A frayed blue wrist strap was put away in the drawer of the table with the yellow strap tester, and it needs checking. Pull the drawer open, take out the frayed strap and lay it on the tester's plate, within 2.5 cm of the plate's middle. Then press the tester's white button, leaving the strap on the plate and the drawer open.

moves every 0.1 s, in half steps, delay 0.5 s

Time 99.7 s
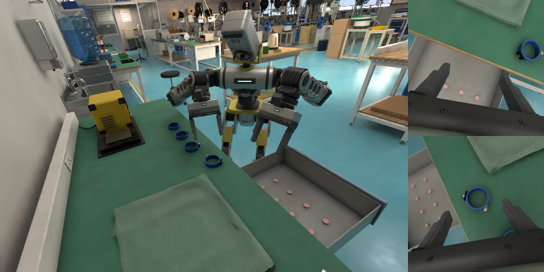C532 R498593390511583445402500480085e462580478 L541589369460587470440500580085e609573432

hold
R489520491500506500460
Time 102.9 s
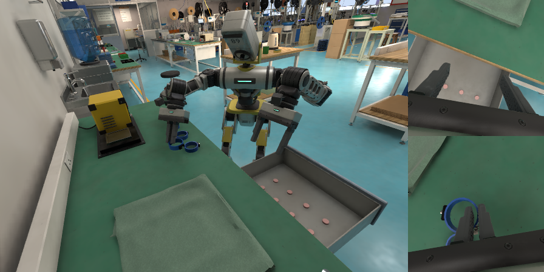C532 R454599402476583450410500544009e445584493 L541589369460587470440500580085e609573432

R406484557500536500500
R406482555500536500500
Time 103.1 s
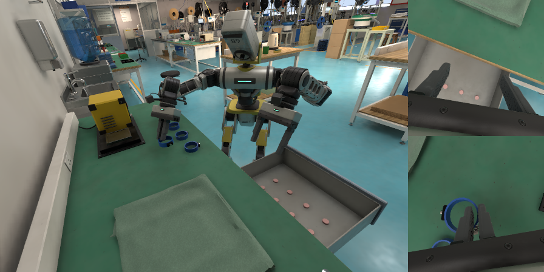C532 R444598409469583453417501556009e441583498 L541589369460587470440500580085e609573432

R405482553500536502500
R405480551500536502500
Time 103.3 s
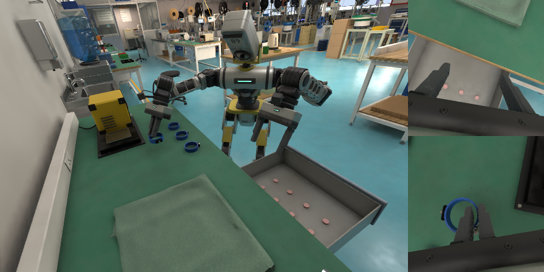C532 R433596415462583459426500567009e439582502 L541589369460587470440500580085e609573432

R405480551500538500500
R411486548500536500500
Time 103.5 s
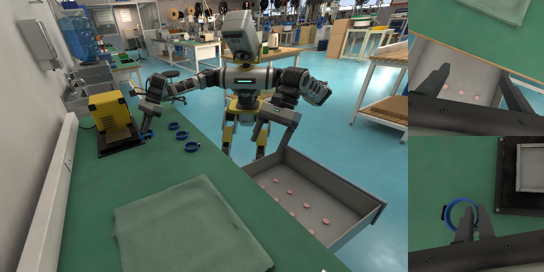C532 R423594422457583464437500577009e436581505 L541589369460587470440500580085e609573432

R437508533500524502500
R468526518500512502500
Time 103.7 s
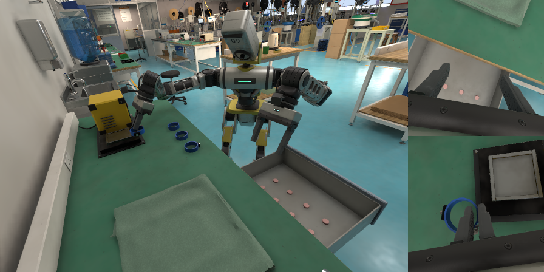C532 R412592428453583471448500585009e435580508 L541589369460587470440500580085e609573432

R487522508
R496508500500502500500
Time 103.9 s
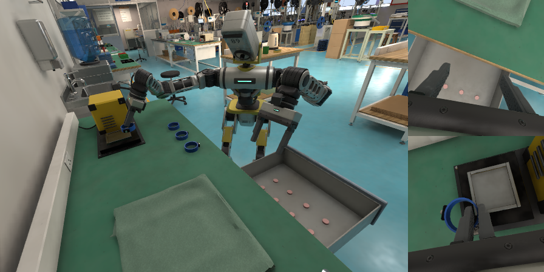C532 R402590433449583478461500592009e434578509 L541589369460587470440500580085e609573432

hold
hold
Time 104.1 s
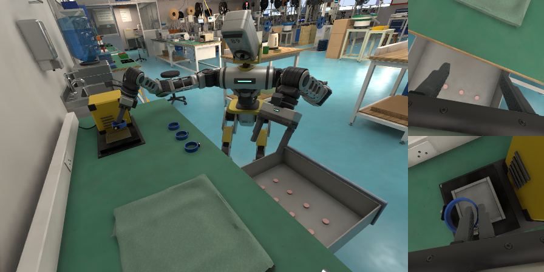C532 R393589439447583484473500596009e434577510 L541589369460587470440500580085e609573432

R500522500
R500542500
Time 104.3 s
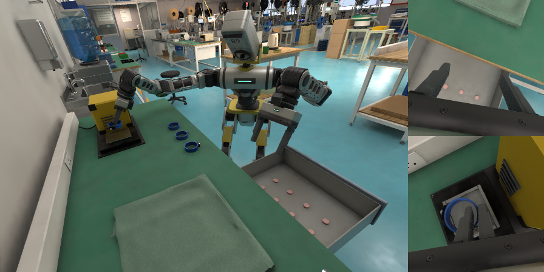C532 R390592440446583487476500597009e434579511 L541589369460587470440500580085e609573432

R498548500e494512517
R500540500500500500522e496512517
